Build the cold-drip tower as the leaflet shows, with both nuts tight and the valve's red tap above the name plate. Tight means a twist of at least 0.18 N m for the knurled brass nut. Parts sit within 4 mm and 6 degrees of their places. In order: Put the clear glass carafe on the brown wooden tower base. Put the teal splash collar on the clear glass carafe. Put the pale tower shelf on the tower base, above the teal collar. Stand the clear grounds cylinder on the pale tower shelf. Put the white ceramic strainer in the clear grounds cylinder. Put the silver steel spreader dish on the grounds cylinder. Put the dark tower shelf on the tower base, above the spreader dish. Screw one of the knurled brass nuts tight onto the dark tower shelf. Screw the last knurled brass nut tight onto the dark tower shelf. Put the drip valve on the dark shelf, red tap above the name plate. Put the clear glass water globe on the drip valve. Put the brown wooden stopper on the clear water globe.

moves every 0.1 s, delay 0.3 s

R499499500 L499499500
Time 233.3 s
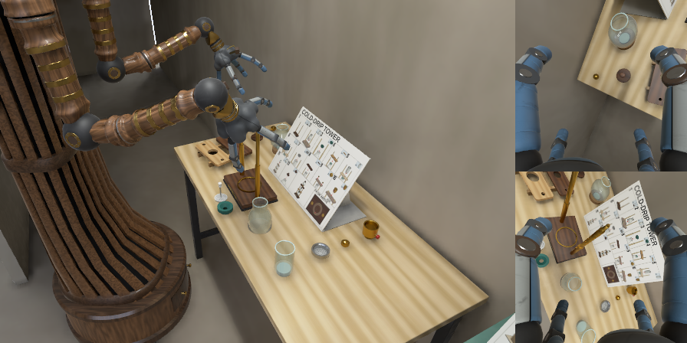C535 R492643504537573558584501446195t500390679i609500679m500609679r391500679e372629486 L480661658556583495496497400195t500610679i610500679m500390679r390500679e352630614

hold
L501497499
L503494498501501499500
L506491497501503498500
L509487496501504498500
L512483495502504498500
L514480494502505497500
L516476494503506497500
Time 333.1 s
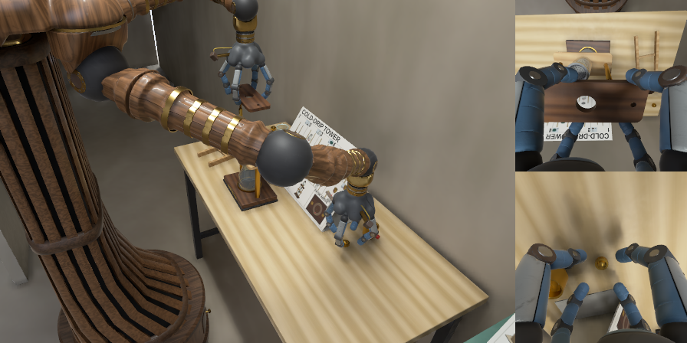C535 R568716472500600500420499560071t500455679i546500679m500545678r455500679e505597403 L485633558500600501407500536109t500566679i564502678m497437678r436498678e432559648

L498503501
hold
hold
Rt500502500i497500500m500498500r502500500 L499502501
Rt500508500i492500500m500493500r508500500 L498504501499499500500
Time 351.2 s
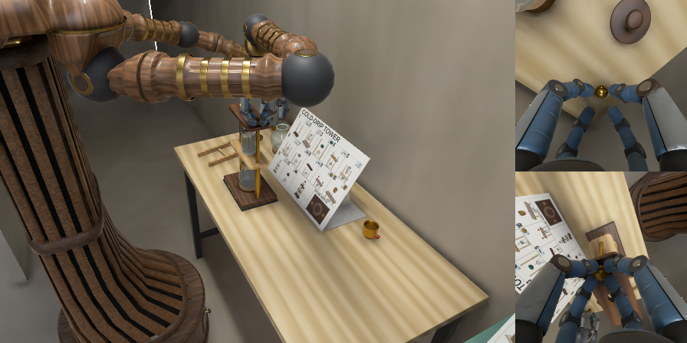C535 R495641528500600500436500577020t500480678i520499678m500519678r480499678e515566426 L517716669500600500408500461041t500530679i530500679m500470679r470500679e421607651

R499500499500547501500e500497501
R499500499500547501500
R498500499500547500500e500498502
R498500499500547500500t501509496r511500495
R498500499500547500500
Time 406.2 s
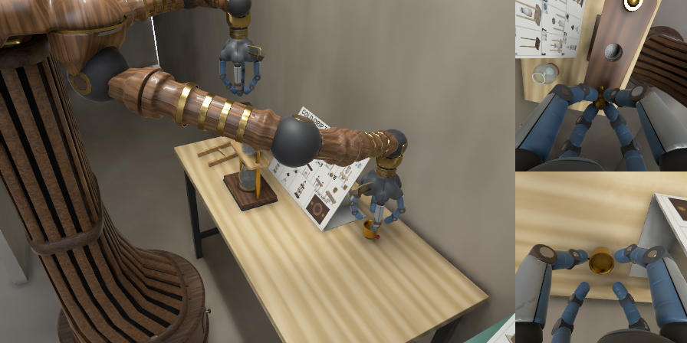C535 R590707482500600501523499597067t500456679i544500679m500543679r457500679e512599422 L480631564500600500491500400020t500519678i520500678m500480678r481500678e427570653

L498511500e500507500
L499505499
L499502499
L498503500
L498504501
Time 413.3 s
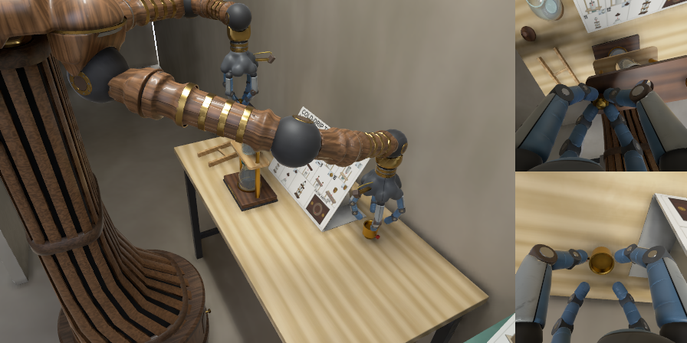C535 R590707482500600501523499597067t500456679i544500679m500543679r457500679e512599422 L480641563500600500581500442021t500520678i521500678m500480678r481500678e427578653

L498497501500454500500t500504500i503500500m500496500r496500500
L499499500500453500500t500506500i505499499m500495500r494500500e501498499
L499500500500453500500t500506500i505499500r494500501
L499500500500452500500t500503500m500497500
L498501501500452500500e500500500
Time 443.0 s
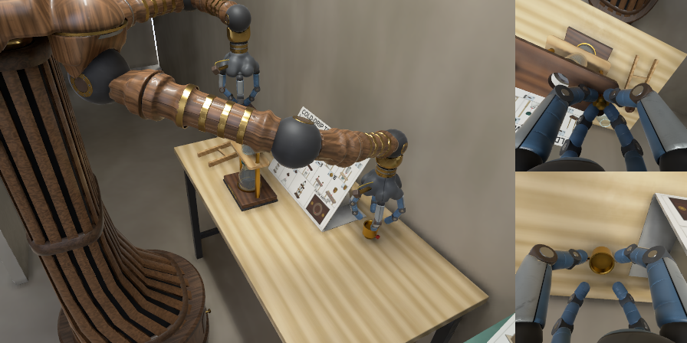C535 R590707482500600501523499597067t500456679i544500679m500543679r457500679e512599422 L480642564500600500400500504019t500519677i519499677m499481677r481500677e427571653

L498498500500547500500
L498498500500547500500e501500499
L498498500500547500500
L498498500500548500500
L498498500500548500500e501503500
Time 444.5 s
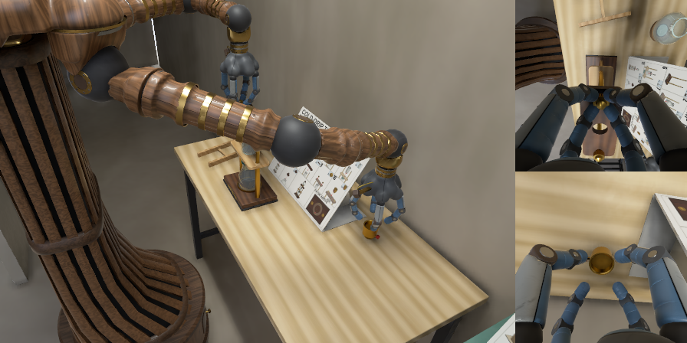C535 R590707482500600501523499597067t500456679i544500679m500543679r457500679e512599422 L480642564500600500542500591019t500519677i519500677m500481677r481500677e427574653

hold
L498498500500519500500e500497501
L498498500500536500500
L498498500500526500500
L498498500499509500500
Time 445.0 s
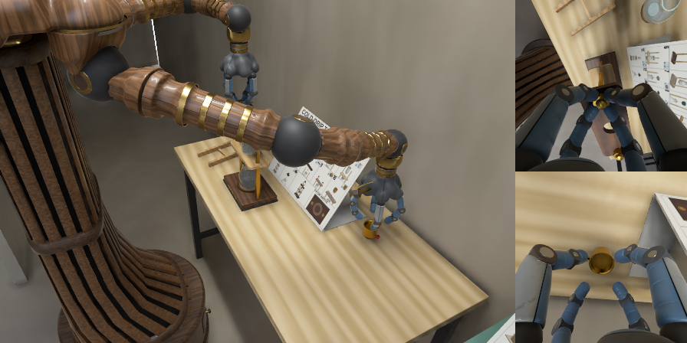C535 R590707482500600501523499597067t500456679i544500679m500543679r457500679e512599422 L480642564500600500561500579019t500519677i519500677m500481677r481500677e427574653

hold
hold
L498498500500519500500e501498499
L498498500500536500500
L498498500500526500500
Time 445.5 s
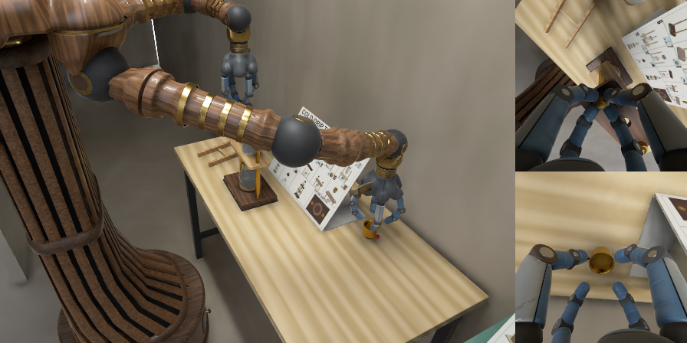C535 R590707482500600501523499597067t500456679i544500679m500543679r457500679e512599422 L480642564500600500585500553019t500520677i519500677m500481677r481500677e427574653

L498498500500509500500
hold
hold
L498498500500514500500
L498498500500525500500
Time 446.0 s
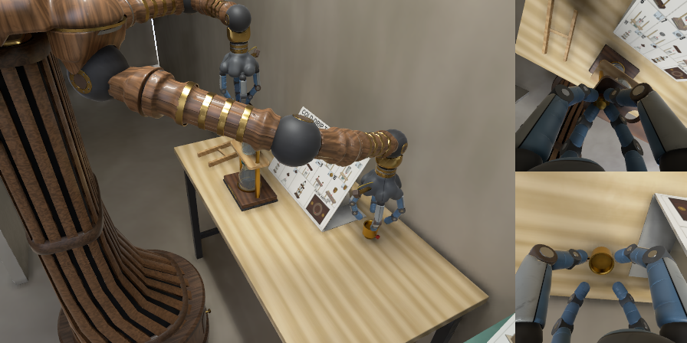C535 R590707482500600501523499597067t500456679i544500679m500543679r457500679e512599422 L480642564500600500598500521019t500520677i519499677m499481677r481501677e427574653

L498498500499518500500
L498498500499507500500
Li477503486m503526483
hold
L498498500500502500500
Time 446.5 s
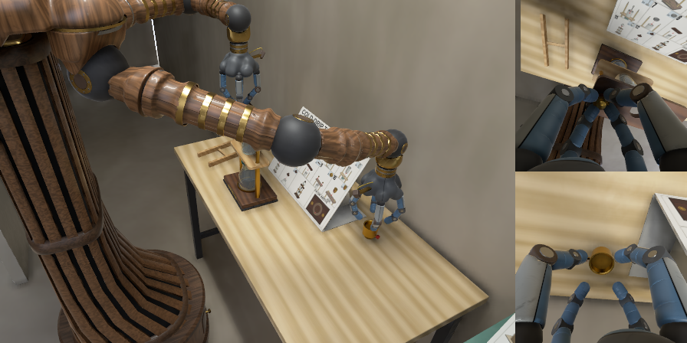C535 R590707482500600501523499597067t500456679i544500679m500543679r457500679e512599422 L480642564500600500600500498019t500520677i519499677m498481677r481501677e426575653

L498498500500514500500e503497500
L498498500500524500500
L498498500500518500500i477504486m504526483r524496485
hold
Li477506486m506526483r524494485
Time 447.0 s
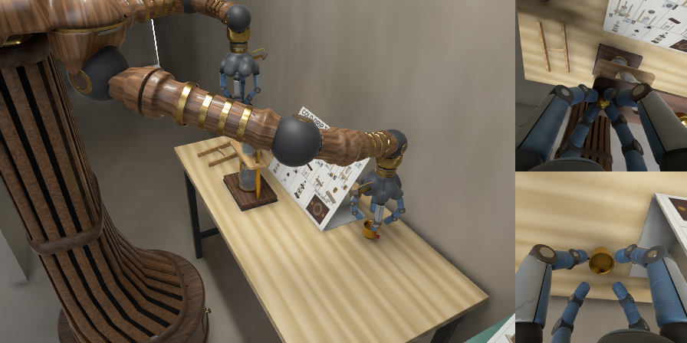C535 R590707482500600501523499597067t500456679i544500679m500543679r457500679e512599422 L480642564500600500599500483019t500520677i519499677m498481677r481502677e426574653

hold
L498498499500502500500
L498498499500509500500
L498498500500514500500
L498498500500511500500i477507486m507526483r524493485
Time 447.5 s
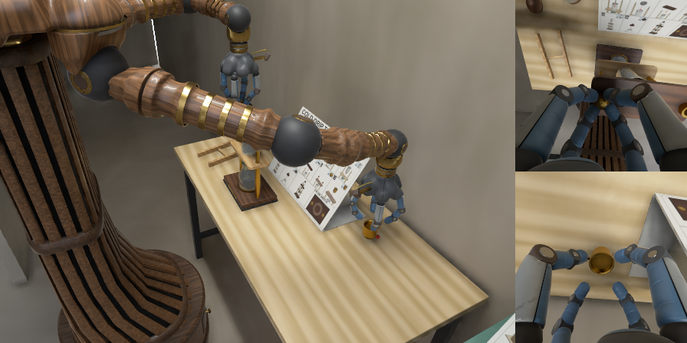C535 R590707482500600501523499597067t500456679i544500679m500543679r457500679e512599422 L480642564500600500596500473019t500520677i519498677m498481677r481502677e426574653

hold
hold
R498503500 Lt500487493i483504490m504520488r519496489
R498509501 Lt500496498i494502497m502507496r507498497
R498516501 Lt500501500i501500500m500499500r499500500
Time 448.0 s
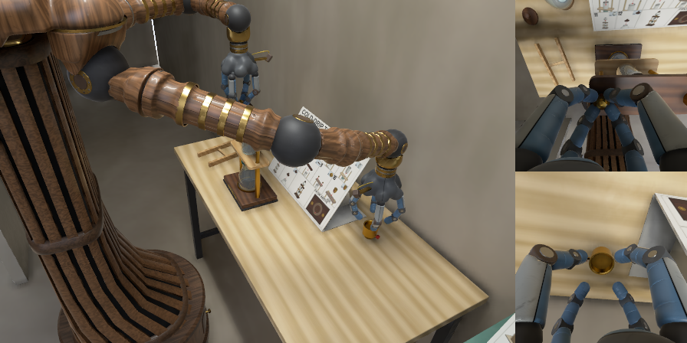C535 R590707482500600501523499597067t500456679i544500679m500543679r457500679e512599422 L480642564500600500592500460019t500520677i519498677m497481677r481502677e426574653

R498520501 Lt500501500i501500500m500499500r499500500
R498518500 L498493499t500502500i502500500m500498500r498499500
R498512500 L499486500500500500500t500502499i502501499m500498499r498499499
R498505500e500506508 L501479505499497499500t500505499i506501499m501493500r494499500e497488502
Re502501508 L504478510499494498500t500512501i512501501m502487501r488499501
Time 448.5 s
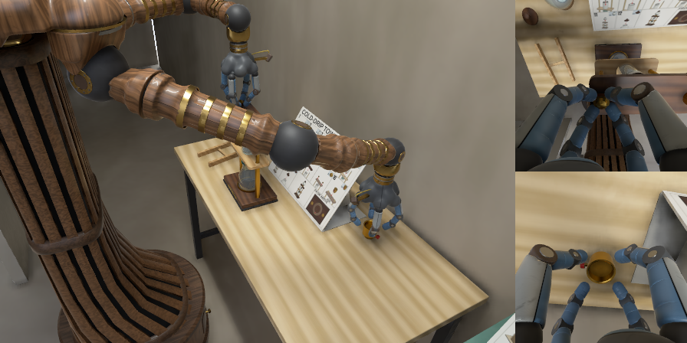C535 R590715482500600501523499597067t500456679i544500679m500543679r457500679e511603425 L480641564500600500591500460023t500522678i521498678m497479678r479503678e426574653

L507486514497486494500t500516501i517501501m502482501r483498501
L509496518496478491500t500519501i520501501m502480501r480498501
L510502521495475490500t500519501i520501501m501480501r480499501
L512503523495474489500t500519501i520501501m501480501r480500501
L512503523495474489500t500518500i520501500m501480500r480500500e475512513
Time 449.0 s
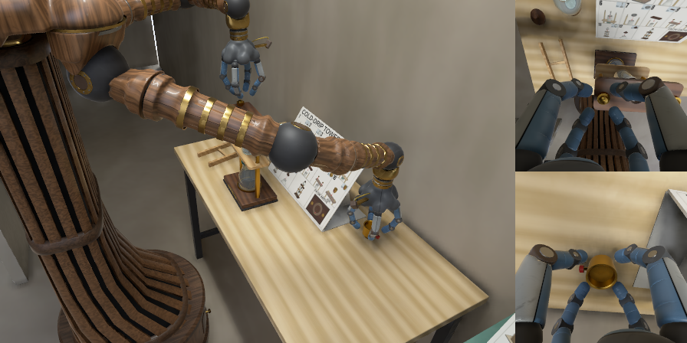C535 R590718482500600501523499597067t500456679i544500679m500543679r457500679e511605426 L483633568507600497596493475051t500536678i534499678m499466678r466501678e423570656

L512503522495474489500t500518500i519500500m500481500r480500500
R499499500 L512504522496475489500t500515500i517500500m500483500r483500500
L512505522496475489500t500509500i511500500m500489500r489500500
L512505521495474489500
L512506519495474488500
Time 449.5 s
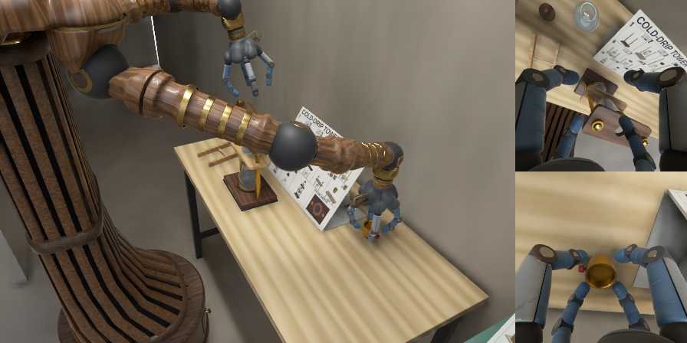C535 R590718482500600501523499597067t500456679i544500679m500543679r457500679e511605427 L491635580528596497593474525109t500565679i563500679m500436679r436500679e409576664

L511507518496475489500
L511508518496475489500
L513513522495475491500e496523498
L516519525492476493500
L519526528490476494500
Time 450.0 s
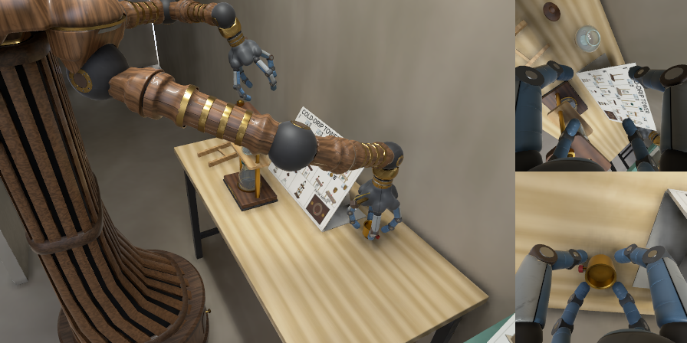C535 R590718482500600501523499597067t500456679i544500679m500543679r457500679e511605427 L499638591546588506563462568123t500571679i572500679m500428679r429500679e401587666

L520532529489476495500
L519536527489476495500
L517537523489475495500
L513534518488476495500
L510530513488477495500
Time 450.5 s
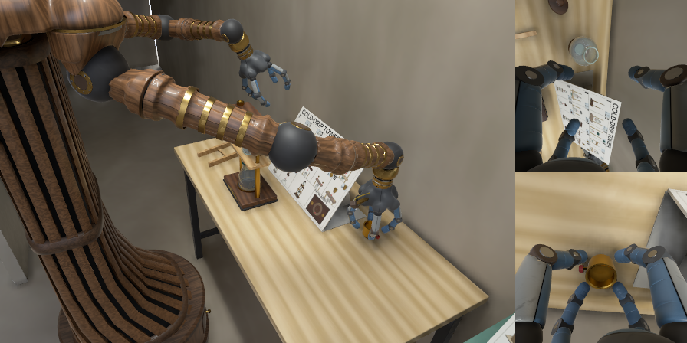C535 R590718482500600500523500597067t500456679i544500679m500543679r457500679e511605426 L510652606551585514520472594123t500571679i572500679m500428679r428500679e396604664

L508526510487476494500
L507524508487476494500
L506523507487476495500
L505523505486476495500e498531479
L505524504486477494500
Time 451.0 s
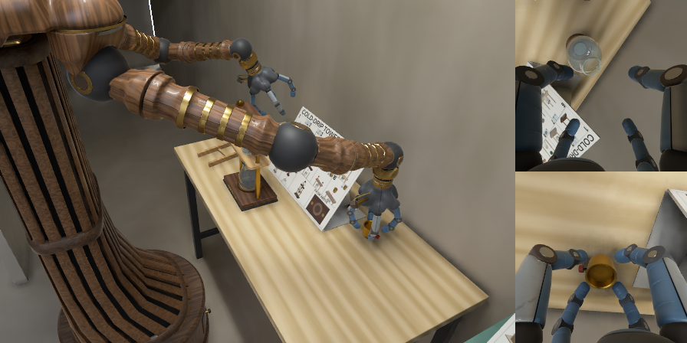C535 R590718482500600500523499597067t500456679i544500679m500543679r457500679e511605426 L517669615551584517473497596123t500571679i572500679m500428679r428500679e392626656

L505524506487477494500
L505523505487476495500
L505522504487477495500
L504523504489481495500
L502522504492485496500
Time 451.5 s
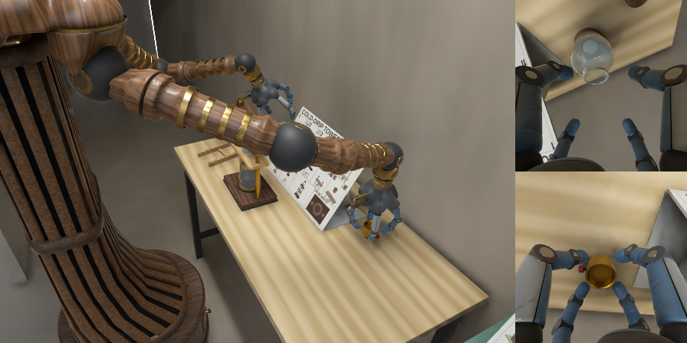C535 R590718482500600501523499597067t500456679i544500679m500543679r457500679e511605426 L521682619551584517435525572123t500571679i572500679m500428679r428500679e389644644

L500519502496492498500
L500514501e500504496
L499507500e501500500
Le502499501
hold
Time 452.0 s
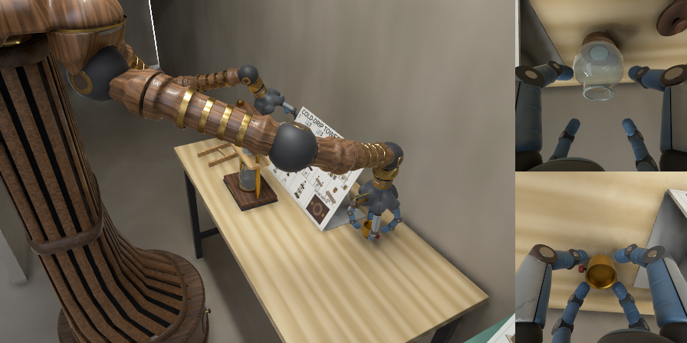C535 R590718482500600501523499597067t500456679i544500679m500543679r457500679e511605426 L523694620551584518420538547123t500571679i572500679m500428679r428500679e388656633

hold
Rt500503500i496500500m500497500r503500500
Rt500509500i490500500m500491500r508500500
Rt500512500i487500500m500487500r512500500
Rt500502499i496500498m500496499r503500499
Rt500507497i489500495m500489496r511500496
Rt500501500i498500500m500497500r504500500
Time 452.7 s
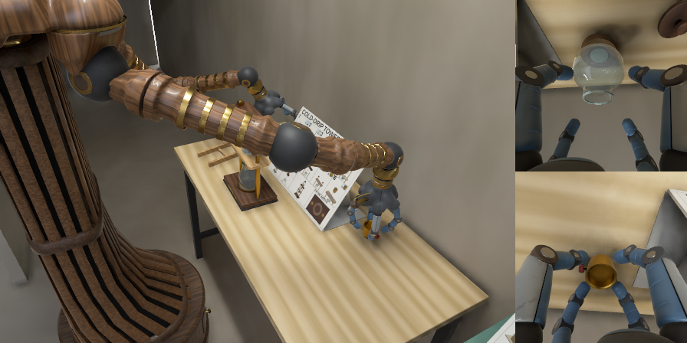C535 R590718482500600501523499597062t500459679i541500680m500541679r459500679e511605426 L523695620551584518421538547123t500571679i572500679m500428679r428500679e387657633

Rt500505499i493500498m500494498r506500498
Rt500509497i486500495m500487495r513500495
Rt500514493i477500489m500478489r521500490
hold
Rm500480490
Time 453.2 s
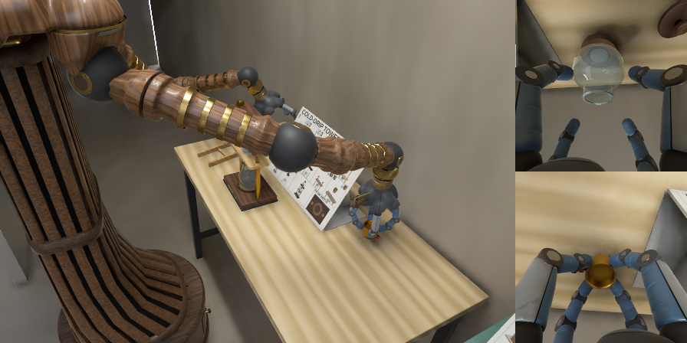C535 R590717482500600501523499597046t500466679i533500679m500532679r467500679e511605426 L523695620551584518421538547123t500571679i572500679m500428679r428500679e387657633

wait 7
R499498500
R499493500
R498485500
R498473500 L499499500
R498462500e504480494
R497453500e504473491
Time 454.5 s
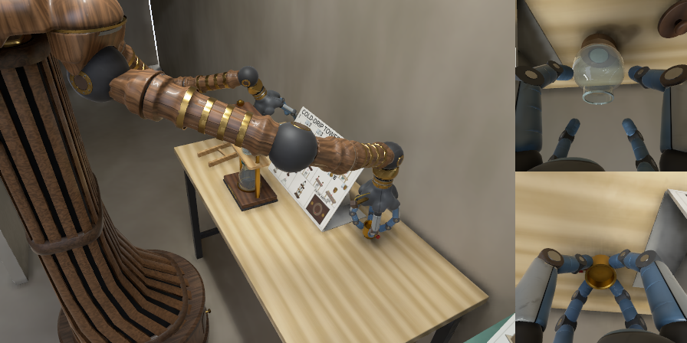C535 R590717482500600500523500597043t500468678i531500678m500531678r468500678e511605426 L523695620551584518421538547123t500571679i572500679m500428679r428500679e387657633

R495450501500501499500e503473489
R492453501502505494500e496474474
R490457501506510488500e491475463
R487459500508513484500
R484457501509514481500
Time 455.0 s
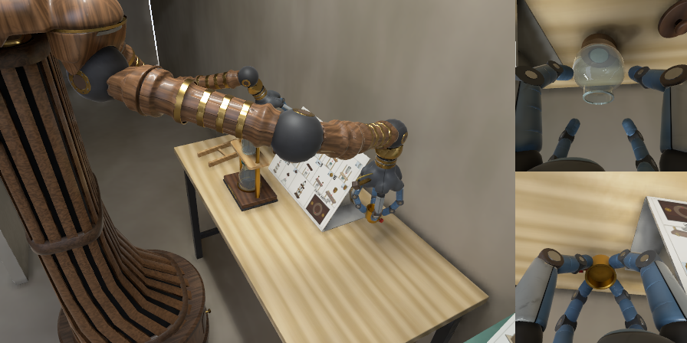C535 R589697482501600500524499597043t500468678i531500678m500531678r468500678e512592418 L523695620551584518421538547123t500571679i572500679m500428679r428500679e387656633

R480458504509515480500
R478458507509515481500
R474460512510514484500e487493479
R471461516509513488500
R468464519508510495500
